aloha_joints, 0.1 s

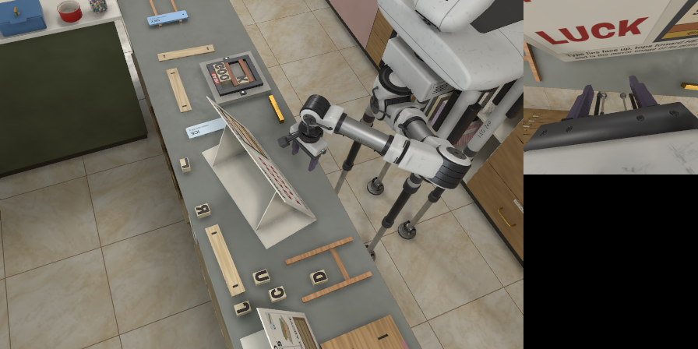R joints -78 109 69 128 62 93 -68, 578 48 157, 1 -1 -100, 23 -97 1, 64. Torso joints 591. Base. Camera 1050 626 1212, -27 -46 -84, -90 44 4
[-1.363, 1.903, 1.207, 2.233, 1.089, 1.625, -1.180, 0.59, 0.591, 0.000, 0.000, 0.000]

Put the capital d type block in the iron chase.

[-1.510, 1.896, 1.232, 2.181, 1.112, 1.644, -1.222, 0.59, 0.591, 0.000, 0.000, 0.000]
